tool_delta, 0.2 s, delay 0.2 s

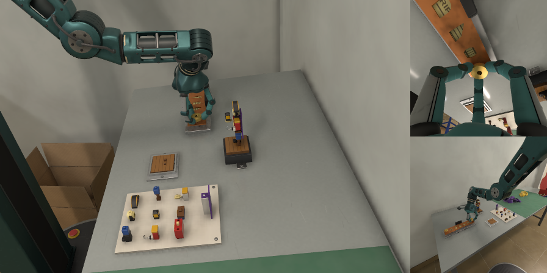R -100 577 911, -1 100 -1, 55 -1 -83, 24, tips 0 -20 152, 19 11 152, -17 10 152. Base. Camera 622, -7 58 81, 99 12 0

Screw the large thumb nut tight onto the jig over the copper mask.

R501501500501501606485t501518491i473485482m526490485 B500500500
